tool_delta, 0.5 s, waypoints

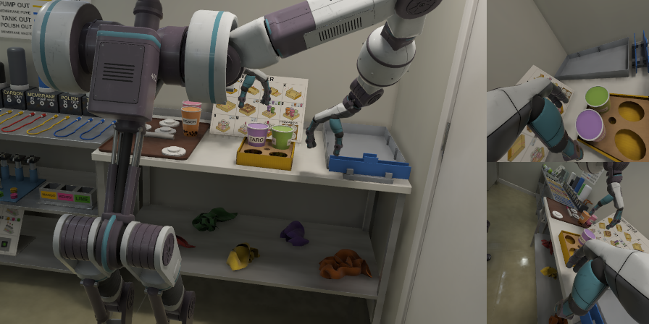R 312 510 1540, 0 100 -1, -74 0 68, 82, tips 21 7 153, 30 109 155, 6 109 155. L 71 437 1837, 0 100 2, -80 1 -60, 102, tips 21 3 153, 30 -119 155, 6 -119 155. Base. Camera 1452, 2 35 93, 100 -6 0

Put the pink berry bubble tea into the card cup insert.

R500501500500500500501t500500500i500500500m500500500 L303557498500500504499t500499500i500500500m500500500 B500500500
